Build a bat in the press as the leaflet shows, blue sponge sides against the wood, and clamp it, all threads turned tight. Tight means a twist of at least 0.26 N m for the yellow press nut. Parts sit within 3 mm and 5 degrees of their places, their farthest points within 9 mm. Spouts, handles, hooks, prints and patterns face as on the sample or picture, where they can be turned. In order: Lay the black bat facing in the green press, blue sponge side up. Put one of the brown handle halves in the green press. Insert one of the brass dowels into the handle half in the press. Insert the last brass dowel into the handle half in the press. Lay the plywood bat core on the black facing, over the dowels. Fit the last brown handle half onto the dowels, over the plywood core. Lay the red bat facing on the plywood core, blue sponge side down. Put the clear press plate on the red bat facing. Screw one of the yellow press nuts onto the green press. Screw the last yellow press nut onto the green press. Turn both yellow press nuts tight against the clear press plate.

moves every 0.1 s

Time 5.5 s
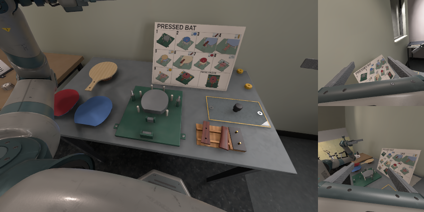C553 R588545309417513554554537575128e644613235 L478516355580507559559509419128e379580337

R500501499 L500501499
R500500499 L500499498
R500496499e501493502 L500496499e502494502
R500491499e501487502 L500491499e502488502
R500485498e501481502 L500485499e502482501
R500479498e501476502 L500479498e501477501
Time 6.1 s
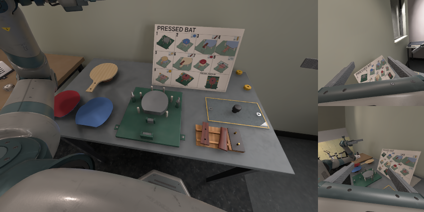C553 R588545310417513554554537575128e644613235 L478516355580507559559509419128e379581337

R500474498e502470503 L500473498e502471502
R501468498e503465504 L500468498e503465504
R501466499e504464504 L500466498e503464504
R501468499e503465504 L500468499e503466503
R500471499e502467503 L500470499e502468502
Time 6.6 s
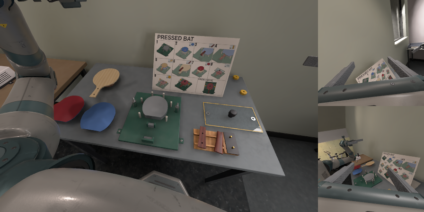C553 R588543309417513554555537575128e645612235 L478514355580507559559509419128e379579337

R500472498e501469502 L500471499e502470502
R500472498e501469502 L500471498e502469502
R500472498e501469502 L500472498e502470501
R500472499e501469502 L500472498e502470502
R500473499e501469502 L500473499e502471501
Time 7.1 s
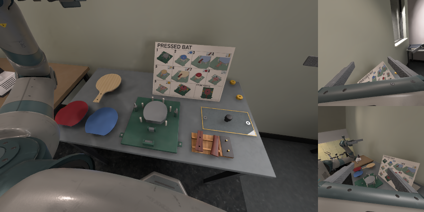C553 R588543309417513554555537575128e645612235 L478514355580507559559509419128e379579337

R500472499e501469503 L500472499e502470502
R500473498e501469503 L500472499e502470502
R500473498e501470503 L500473498e502471502
R500474498e501471502 L500474498e502472501
R500475499e500471502 L500474498e501472501
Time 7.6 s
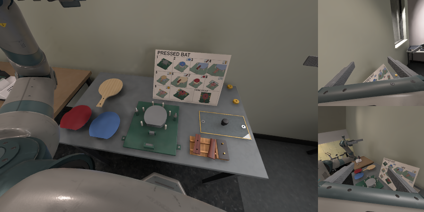C553 R588543309417513554555537575128e645612235 L478514355580507559559509419128e379579337

R500474499e500470502 L501473498e501471501
R500473499e500469502 L500472498e501470501
R501470498e501467503 L500471499e502468502
R501471498e501468503 L500471499e502469502
R501471498e502468503 L500471499e502469502
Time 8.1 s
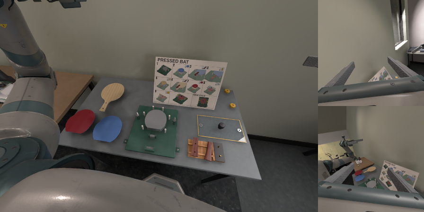C553 R588544309417513554555537575128e645613235 L478514355580507559559509419128e379579337

R500473499e501470502 L500473498e502471502
R500473499e501469502 L500473498e502471502
R500473498e501469502 L500473498e502471502
R500473498e501469502 L500472498e502470502
R500475498e500471502 L500474498e501472501
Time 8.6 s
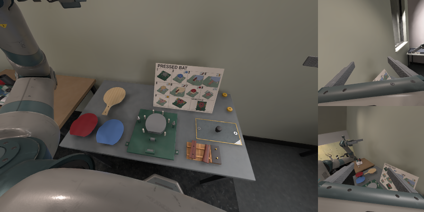C553 R588544309417513554555537575128e645612235 L478514355580507559559509419128e379579337

R500479498e498475501 L500478498e501476499
R500485498e498480501 L500485499e501483499
R500491499 L500491499e501489500
hold
L501499498
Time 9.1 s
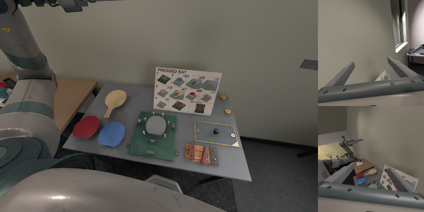C553 R588545309417513554555537575128e644613235 L478516355580507559559509419128e379580336

hold
R501500498
hold
hold
B498501501
B490504504
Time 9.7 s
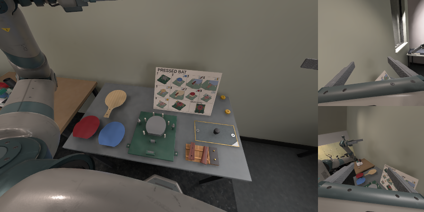C553 R588545309417513554555537575128e644613234 L478516355580507559559509419128e379580336

B477509510
B463514516
B451518521
B443521524
B441522525
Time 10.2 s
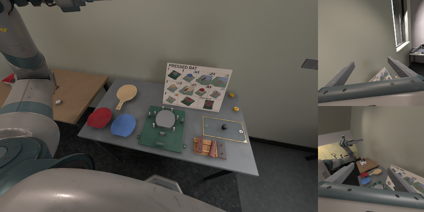C553 R587545308417513554554537575128e643613233 L477516354580507559559509419128e377579335

L498501500 B444522524
B451519522
B462515517
B476509511
hold
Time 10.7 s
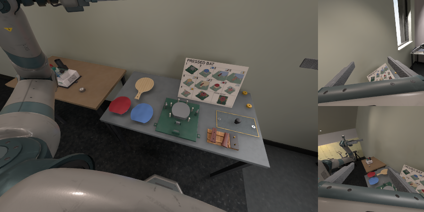C553 R589545310417514554555537575128e646613236 L478516356580507559559509419128e381580338

hold
hold
hold
hold
hold
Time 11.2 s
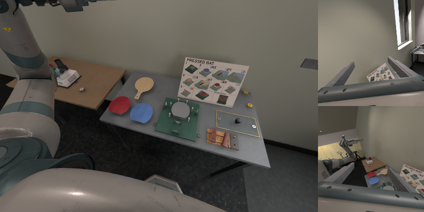C553 R588545310417513554554537575128e643613234 L478516355580508559559509419128e378580336

hold
hold
hold
hold
hold
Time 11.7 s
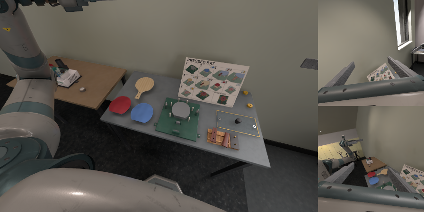C553 R588545310417513554554537575128e643613235 L478516356580507559559509419128e378580337

hold
hold
Re506493494
Re512485481
Re518477469
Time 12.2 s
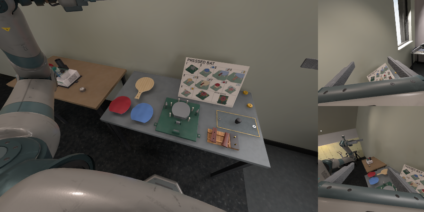C553 R588545310417513554555537575128e645612233 L478516355580507559559509419128e379580337

Re520472463
Re520469462
Re519466463
Re517464464
Re516462465
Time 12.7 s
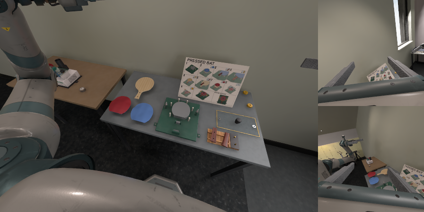C553 R588545310417514554554537575128e652601218 L478515355580507559559509419128e379580337

Re514461468
R498500500501501500500e511466474 L499504499500501500500
R496498504503502501500e506480486 L500510500500503500500
R493495510506503503500e501497500 L501520502500507501500
R489491518511505505500e497511510 L502533505499511501500
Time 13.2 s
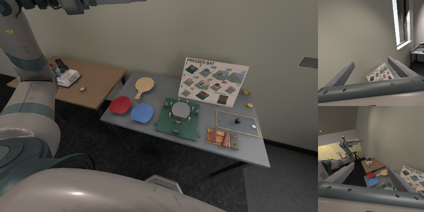C553 R588545311417511555555536575128e655591209 L478518356582508557556509418128e378583336

R486487524515507507500e494520516 L502544507498516501500
R485481526518509509500e491526520 L501555509497519500500
R486477525520511510500e489530522 L498560509496521499500
R488474522521511512500e487531523 L495562510495522498500
R491472518521511512500e486531523 L492560510494522496500e514559470
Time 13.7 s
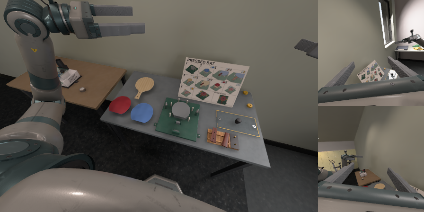C553 R583537321424489564561525576128e652601215 L479538359593510534534505406128e378607324

R494471515520511513500 L489557510492521495500e518551474
R498471511520511514500 L488552510491520493500
R500471506520510515500 L487545508489518493500
R502472502520510515500 L486538507487517492500
R504473498520510516500 L486530505485515491500
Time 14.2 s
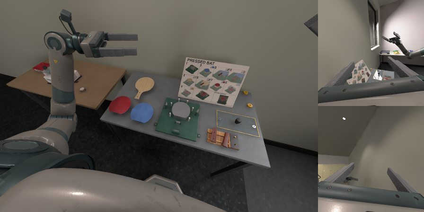C553 R582526326439458567567516572128e645613222 L474558363600504507507491401128e385625314

R507475495519510516500 L487524504484514490500
R509477492518509517500 L488519502483512490500
R511479489518509517500 L490513502482511491500
R513483486518509518500 L491509502481509491500
R514486483517509519500 L493506502480508491500
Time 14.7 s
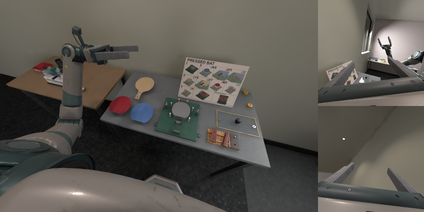C553 R585516323460430559573515567128e637624228 L470565365599490491488468406128e390631311

R515491481517508519500 L494504502479506491500
R516495479516507520500 L496502502478505492500
R517501478515507521500 L497501502478504493500
R516506478514506522500 L498501503478503493500
R516513478513506522500 L500501504478502493500
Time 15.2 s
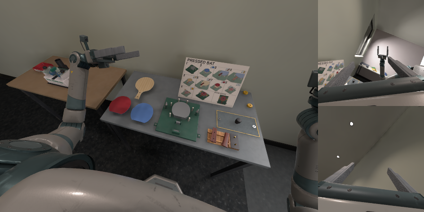C553 R591514316487412546575521563128e619640235 L468566366596476489477444420128e391635308

R515520479512505523500 L502502504478501493500
R514528482510504524500 L504503504477500494500e503510488
R510536487508502525500 L505505505477499495500
R505546493505500525500 L507507505477499496500
R500554501501498525500 L508510505477498497500
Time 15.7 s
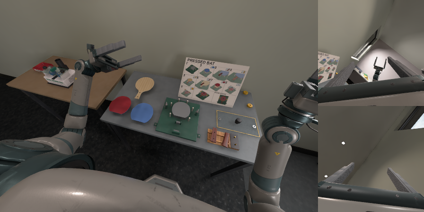C553 R596525310519408534569537563128e591656237 L470567369594466497471425441128e392639302

R492562512496496524500 L509514505477497497500
R485566521492494522500 L510517505477496498460
R478567529488492519500 L511521504477495499460
R473565534485491515500 L512524504477494500460
R469564538482490512500e449507478 L513528503478493501460
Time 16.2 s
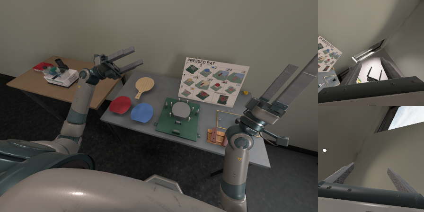C553 R590549319541421545550561562128e566664228 L474573371593466513472410466070e388642293

R466562539480489509460 L513532502478492502466
R463562539478489507460 L513536500479491502500
R461561538477489505460 L512541499479490503500
R460561536477489502460e491500483 L511546497479489504500e470488474
R460562533476489501460e513500486 L510550495480488505500
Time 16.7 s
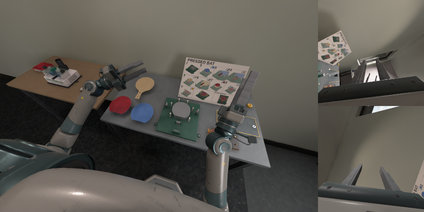C553 R576573334540442571535581547053e550665219 L479588372591476533477403491036e379640283

R461562530476489499500 L510554493481488506500
R465559525477490498500 L508554491483488507500
R472549519480492497500 L504547490486490506500e455458498
R478540513483494497500 L502539489490491505500e473476494
R483533509486495497500 L501533490492493504500e500506482
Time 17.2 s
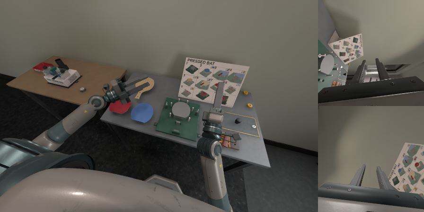C553 R563594345529464589532591526043e560665215 L481607370586492551485402510036e364629277

R484532508487495497500 L500533490492492505500e523531469
R481539507484494495500 L498544488490490507500
R479547507481493494500 L495555485489486509500
R477554505478493492500 L491565483489483510500
R479557503477493491500 L487568480489482511500e559543426
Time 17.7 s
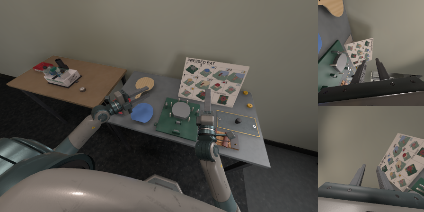C553 R555609348520483597537593508043e571664215 L480624365578507563492403521036e378645259

R481558499476493490500 L484568478490482511500e556532426
R485557496476493489500 L481566476492482512500e553523427
R489556492477493489500 L478564475494481512500
R493554489477494488500 L475562473495481513500e570513421
R497553486477494487500 L471560472496481513500e584508418
